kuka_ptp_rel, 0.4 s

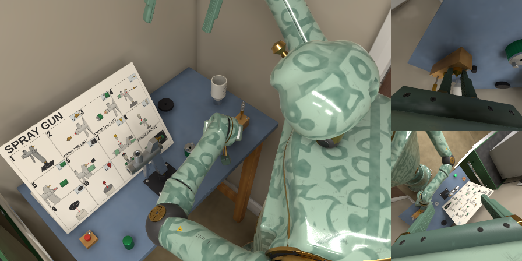R joints 141 34 -69 87 -99 130 -103, 390 -107 554, 16 41 -90, 72 57 39, 110. L joints 72 -15 -93 89 -152 69 7, 324 -277 57, 10 -60 -79, 99 16 0, 21. Torso joints 278. Base. Camera 188 394 905, 20 -59 -78, -95 -32 0

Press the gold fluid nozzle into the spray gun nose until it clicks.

L: PTP_REL {A1 0.85, A2 -0.01, A3 0.49, A4 0.71, A5 0.36, A6 0.83, A7 0.08}
L: GRIP(0.0)
